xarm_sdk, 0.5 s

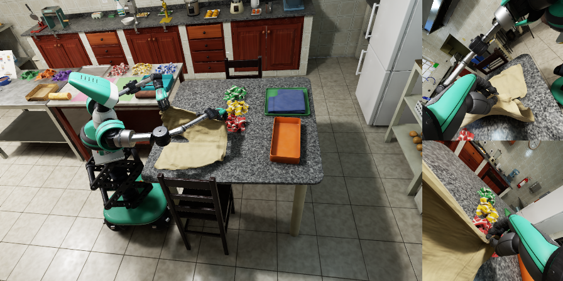R 765 -261 915, 26 7 -96, 69 69 23, 0, tips 12 49 120, 25 54 125, 3 60 126, -13 51 122, -28 53 109. L 441 -43 1028, 3 -19 -98, 31 94 -17, 0, tips 18 -50 121, 25 -59 126, 4 -55 125, -13 -52 122, -28 -55 110. Base. Camera 154 -1626 2109, 26 69 -68, 88 -46 -13
right.set_servo_cartesian([765.0, -261.5, 914.8, 166.3, 7.3, 133.1])
right.set_gripper_position(0)
right.move_thumb(12.0, 48.8, 120.3)
right.move_index(24.9, 54.3, 124.7)
right.move_middle(3.4, 60.0, 126.1)
right.move_ring(-12.8, 51.2, 121.7)
right.move_little(-28.0, 53.2, 109.1)
left.set_servo_cartesian([440.8, -43.0, 1028.3, -170.2, 5.0, 162.8])
left.set_gripper_position(0)
left.move_thumb(17.7, -49.9, 120.8)
left.move_index(24.9, -58.9, 126.4)
left.move_middle(3.8, -55.0, 124.8)
left.move_ring(-13.0, -52.0, 122.3)
left.move_little(-27.5, -54.9, 109.7)
base.move(0.0, 0.0, 0.0)

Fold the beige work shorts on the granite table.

right.set_servo_cartesian([765.7, -262.2, 913.7, 166.3, 7.5, 133.0])
right.move_thumb(19.2, 73.7, 105.1)
right.move_index(19.3, 35.8, 115.7)
right.move_middle(5.0, 47.2, 119.7)
right.move_ring(-12.7, 50.9, 121.1)
left.set_servo_cartesian([439.9, -42.6, 1028.5, -170.2, 5.3, 162.8])
left.move_thumb(20.0, -75.7, 105.2)
left.move_index(19.2, -35.1, 116.0)
left.move_middle(4.6, -46.5, 120.3)
left.move_ring(-12.8, -51.0, 121.9)
left.move_little(-27.0, -53.2, 109.2)
base.move(-11.4, -16.0, 0.0)
